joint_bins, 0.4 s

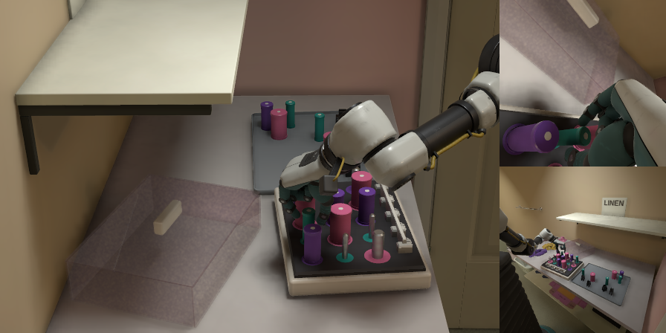R joints 37 -8 44 -46 -80 67, 560 -255 97, -23 -13 -97, 51 -86 -1, 17, tips 16 24 124, 15 69 125, 7 44 66, -10 42 59, -21 40 54. Torso joints 435. Base. Camera 1256 706 826, -46 -75 -47, -85 53 -3

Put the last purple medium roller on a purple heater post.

122 130 158 132 113 110 57 127 126 128 128 130 128 128 128 131 128 128 130 128 128 129 128 128 128 128
